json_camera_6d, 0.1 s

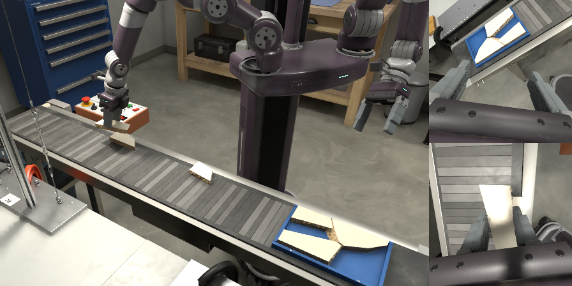R -352 -77 1210, -26 74 62, 37 -52 77, 40. L 416 -41 923, -42 90 -6, -36 -10 93, 94. Base. Camera 703, 1 -83 -55
{"right": {"position": [-0.352, -0.077, 1.210], "rotation": [-0.895, -0.424, 0.141, 0.366, -0.517, 0.774], "gripper": 0.040}, "left": {"position": [0.416, -0.041, 0.923], "rotation": [-0.833, -0.416, -0.366, -0.358, -0.101, 0.928], "gripper": 0.094}, "base": [0.000, 0.000, 0.000]}

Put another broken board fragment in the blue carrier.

{"right": {"position": [-0.305, -0.058, 1.184], "rotation": [-0.898, -0.415, 0.147, 0.366, -0.518, 0.773], "gripper": 0.030}, "left": {"position": [0.416, -0.041, 0.923], "rotation": [-0.832, -0.417, -0.367, -0.358, -0.103, 0.928], "gripper": 0.094}, "base": [0.000, 0.000, 0.000]}
